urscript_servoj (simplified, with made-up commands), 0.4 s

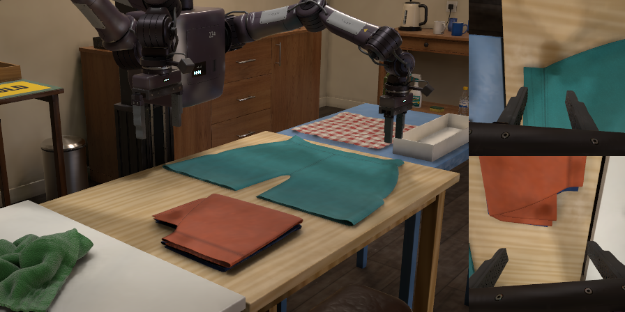R joints 9 135 -13 112 -70 41 110, 356 -469 229, 0 0 -100, 0 -100 0, 110. L joints 108 8 -137 46 -68 43 121, 657 189 96, 0 0 -100, -14 -99 0, 52. Torso joints 627. Base. Camera 1225 -1475 582, -53 79 -30, 83 55 -1
right: servoj([0.1623, 2.3596, -0.2273, 1.9483, -1.2219, 0.7091, 1.9194])
right: rq_move(0)
left: servoj([1.8807, 0.1345, -2.3863, 0.7995, -1.1912, 0.7464, 2.1161])
left: rq_move(135)
set_torso([0.627])
set_base([0.000, 0.000, 0.0000])

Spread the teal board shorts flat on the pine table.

right: servoj([0.1614, 2.3596, -0.2266, 1.9482, -1.2221, 0.7093, 1.9196])
left: servoj([1.8726, 0.1359, -2.3877, 0.7950, -1.1837, 0.7419, 2.1158])
set_base([0.000, 0.000, 0.0001])
